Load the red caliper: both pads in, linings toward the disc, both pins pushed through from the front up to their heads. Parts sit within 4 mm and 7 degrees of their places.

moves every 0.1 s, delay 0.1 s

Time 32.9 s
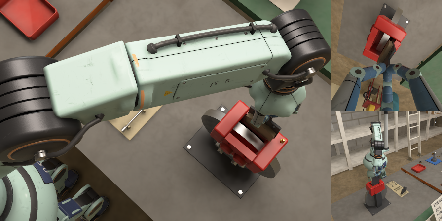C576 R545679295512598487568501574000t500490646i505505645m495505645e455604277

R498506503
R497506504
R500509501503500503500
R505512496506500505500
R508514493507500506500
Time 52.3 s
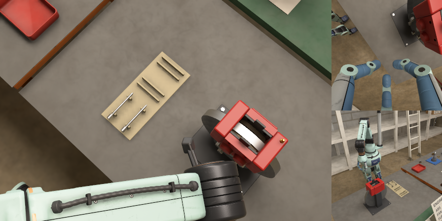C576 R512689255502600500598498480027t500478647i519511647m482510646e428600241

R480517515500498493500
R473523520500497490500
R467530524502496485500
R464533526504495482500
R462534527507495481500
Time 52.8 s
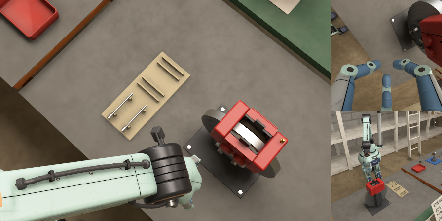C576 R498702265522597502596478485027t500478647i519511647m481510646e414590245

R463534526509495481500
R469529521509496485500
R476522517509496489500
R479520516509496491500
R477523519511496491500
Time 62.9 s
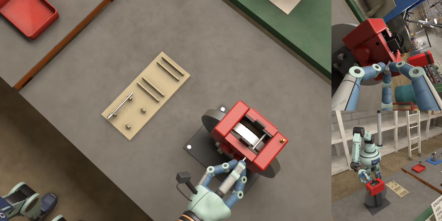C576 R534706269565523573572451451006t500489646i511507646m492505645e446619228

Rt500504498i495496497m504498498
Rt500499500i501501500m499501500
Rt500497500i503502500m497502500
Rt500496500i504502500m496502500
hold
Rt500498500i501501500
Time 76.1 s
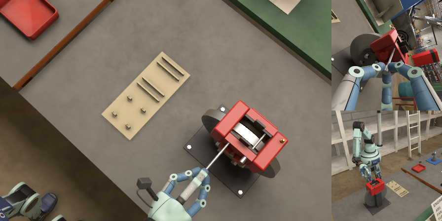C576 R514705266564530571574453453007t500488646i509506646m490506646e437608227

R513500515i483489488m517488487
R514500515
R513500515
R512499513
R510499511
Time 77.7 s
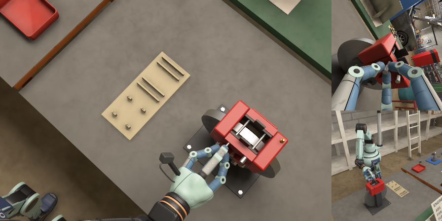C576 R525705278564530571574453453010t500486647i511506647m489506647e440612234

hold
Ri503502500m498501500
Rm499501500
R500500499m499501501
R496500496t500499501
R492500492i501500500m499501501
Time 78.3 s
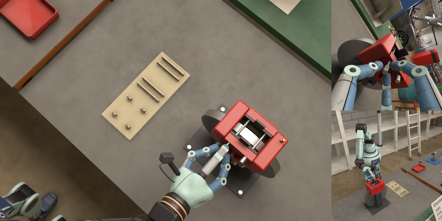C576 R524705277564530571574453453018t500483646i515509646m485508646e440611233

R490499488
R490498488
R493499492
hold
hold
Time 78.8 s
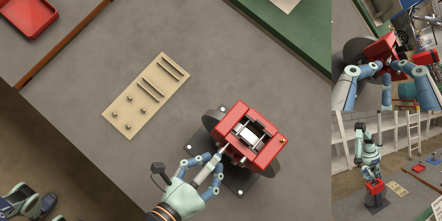C576 R520705272564530571574452453020t500482647i516509646m485509647e439609231

Rt500506500i496498500m505498500
hold
Rt500506500i496498500m505497500
Rt500506500i496497500m505497500
Rt500506500i496497500m505497500
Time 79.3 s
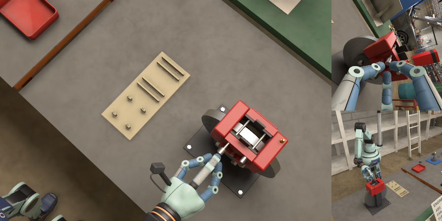C576 R520705273564530571574453453010t500488647i512507647m489507647e439609231

Rt500506500i495497500m505497500
Ri495498500m505497500
R502500502t500503499i495497500m504497499
R504500505t500506497i495497497m506496496
R506500507t500512494i488493492m513492491
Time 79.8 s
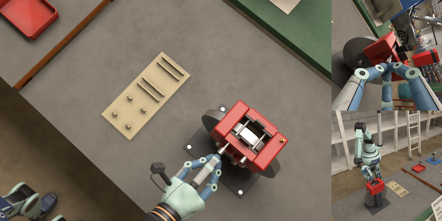C576 R520705273564530571574453453000t500493648i508504648m493504648e439610231

R507500507t500518489i479488484m522487484
R507500507t500523485i473485478m528483477
R507500508
R506500507t500522486i475485480m526484479
R505500506t500518489i479488484m522486483
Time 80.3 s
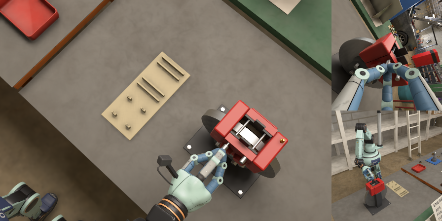C576 R524705277564530571575453453000t500495647i506504646m495504647e440611233

R503500504t500517490i481489486m520487485
Rt500513493i486491491m515490490
Rt500508496i491494495m510493494
Rt500507497i493495496m508494495
R501500501
R496500496t500500498i499499497m502498497
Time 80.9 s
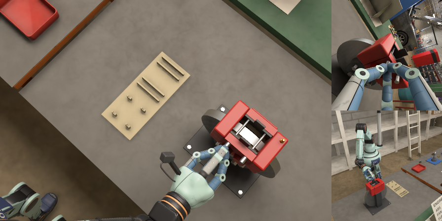C576 R525705278564530571575453453000t500494647i507504647m494504647e440611234

R489499488t500486499i510506499m489505499
R480497478t500478500i518510500m481510499
R476494473t500479500i518510501m482510500
R480493477
R486494484i505503500
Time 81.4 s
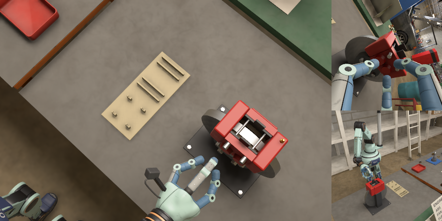C576 R516703268564530571574453453037t500473647i523513647m478513646e437607229

R493497493
hold
R500500500
hold
hold
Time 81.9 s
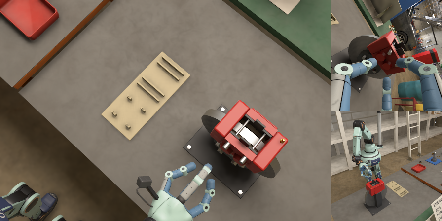C576 R514702266564530571574453453043t500470647i526515647m475515646e435605227

hold
hold
hold
hold
hold
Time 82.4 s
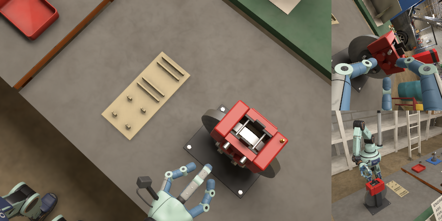C576 R514702266564530571574453453043t500470647i526515647m475515646e435605227

done
